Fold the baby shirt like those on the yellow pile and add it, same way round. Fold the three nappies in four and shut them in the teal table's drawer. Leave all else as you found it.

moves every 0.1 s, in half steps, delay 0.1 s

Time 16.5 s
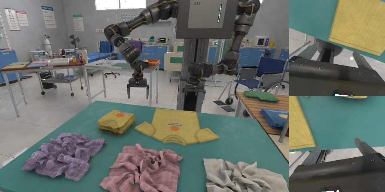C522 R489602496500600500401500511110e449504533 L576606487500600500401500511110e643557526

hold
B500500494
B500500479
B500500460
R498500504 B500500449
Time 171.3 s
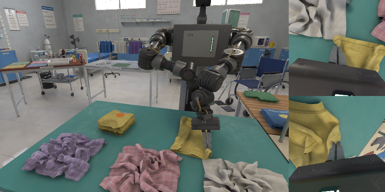C522 R586612437534588466594467509003e504534475 L568616390510593464411524538003e607533451

R510506494500496504500 L504502499
R503504497498500501500
R496502501499502498500 L498500501
R487500505500506494500 L496500501
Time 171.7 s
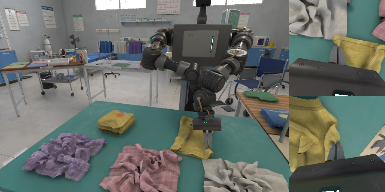C522 R589613435532589467595470512003e508534474 L569617390508593464411523538003e609533449

R481498507501510491500 L496500501
R475500508500514489500e465506514 L494500502497498499500
R476500510502516488500e463506515 L494500502497498497500
R474500510502518488500e462512517 L493500505
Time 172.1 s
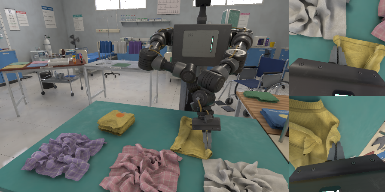C522 R585613436535587465594466507003e503535476 L568617390509593464411523538003e608533450

R472500511504518488500 L495500504497498497500
R473500508502518488500 L493500503
R475500508503518490500 L494500502
R478502511503518492500 L494502502498498501500
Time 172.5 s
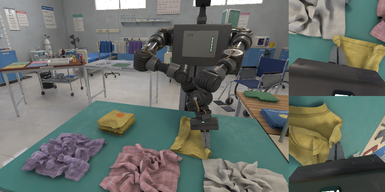C522 R580613438537585462591459496003e496537480 L567617391511592462410525537003e606534452

R480502508503518492500 L494502502
R480504508504518494500 L494504502498498501500
R480504508504520494500 L493504503498498501500
R478506511504522494500 L491506506496498501500
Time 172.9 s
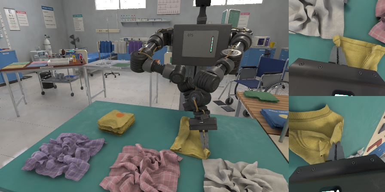C522 R576614440537584459588454485003e491540483 L566617391510592461410525536003e605534453

R478506511503522492500 L491506506496496501500
R480508508502520495500 L493506503496496501500
R480506508502518495500 L493506503
R484506508502516495500 L493506503499498503500
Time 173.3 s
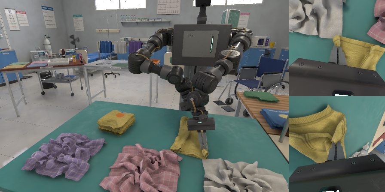C522 R572615441534583456583452473003e488542485 L564618392510591460409525533003e604535453

R486506508502516495500 L494506502499498503500
R490506506503512497500 L496504501
R491504504501508497500 L496502501498498501500
hold
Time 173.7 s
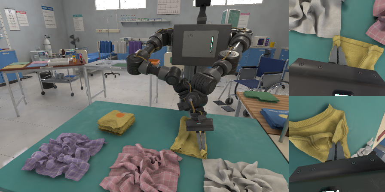C522 R570616443532583454578450464003e486544487 L563620393510591459408524532003e603536454

R498500501500502500500
hold
hold
hold
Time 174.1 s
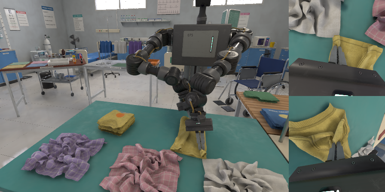C522 R569616443532583454578449463003e486544488 L562620393510591459408524531003e603536454

R497502503502504499500 L498502501
R493504505504508499500 L496502501499500503500
R488508507506510498500 L493504503500500504500
R487508505506510498500 L493506503501500504500
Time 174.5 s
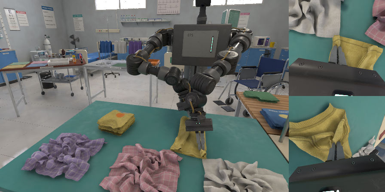C522 R568617443531583454577450461003e486545488 L562620393509591459408524531003e603536455

R487508505504508500500 L493506503501500504500
R489506504503506501510 L491504506501502504510
R491504504502504499505 L494502502501502502505
R496502501502502499515 L498502501501500502514
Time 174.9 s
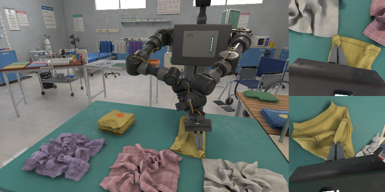C522 R566618444529584454575450455003e485545489 L560621393507591459408521532003e604537454

R498498501 L498500501
R498496501500500500515 L498498501500500500518
R498496501 L498498501
R496496501
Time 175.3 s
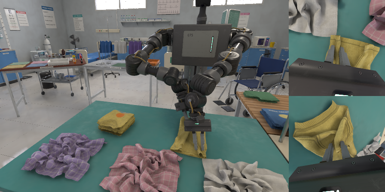C522 R565618445529584455574450454026e484545489 L560621393506591460408521532024e604537454

R494494502500502500500 L501494502
R494488502503504501504 L501490502501500502504
R495480504506508500500 L503482501503502501500
R496474506510510498500 L503476501503504503500
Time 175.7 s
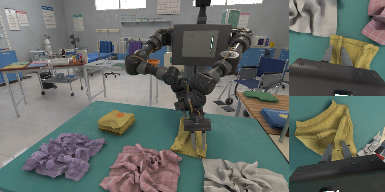C522 R564617445528585455573450453030e484544489 L560620394506591460408521532028e604536454

R492470507512512497500 L503470501505506502500
R490470508512514497500 L504470500506508504500
R490472508512514497500 L503472501505508502500
R490478508512514497503 L507472502505508502503
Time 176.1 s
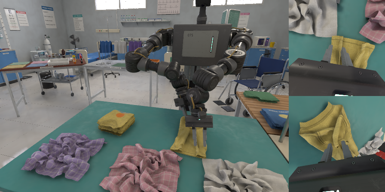C522 R563612446526587458569453445030e484540487 L560615394503593462409518536028e609534450

R490482508512516497500e506474489 L508476503506510500500
R488486509514516497504e503474490 L517478504508514499500
R487488511514518497500 L525480509507518497500
R484492515514518497500 L539478511509520496500
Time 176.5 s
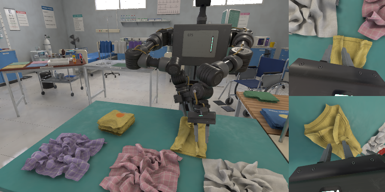C522 R561608447524590463562456435034e485535485 L562610394500594466411516543031e613531446

R484492515513520495500 L546478514509526494500
R482492516515522494500 L552480516510528492503
R479492517515524494500 L558482522512532491500e568474471
R477492518516524496503 L561482523512534491504e568460471
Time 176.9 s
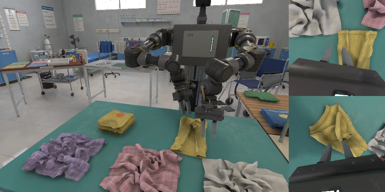C522 R558607450523592468552461424034e483533485 L570607397499596471419516557031e625529441

R478492520516524496500 L564482526512536491500e569454473
R479492519516526496500 L561484530512536493500e564452477
R478492520517528495500e486478503 L559486530512536493500e561452480
R476494520517528495500e486468501 L556490532511536496500e560456483
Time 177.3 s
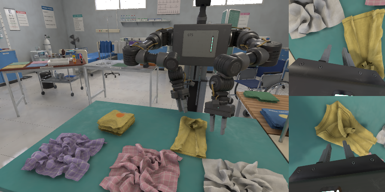C522 R554605454521594474537468413037e481531486 L581603401498597478435516575035e637522436

R474494521516528496500e484468504 L548492535511536496500e552462486
R474494521516526496500 L538496537509534496503e547466494
R476494522516526496500 L531498541510534498500e536476494
R476494520514526497500e488484507 L529500547508534499500
